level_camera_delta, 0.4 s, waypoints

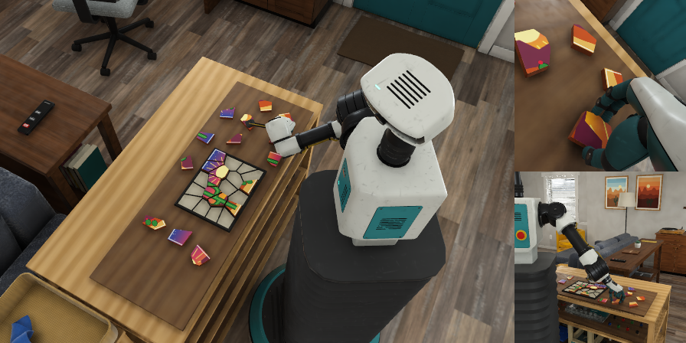R 102 1394 1044, 1 100 2, 24 -2 97, 40, tips 14 16 124, 24 71 126, 6 70 125, -10 41 57, -22 41 52. Base. Camera 1428, 1 84 54, 100 -2 0

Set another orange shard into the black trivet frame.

R479459489501489501486t501513498i499493498m500495498r500502499l500499500 B500500500
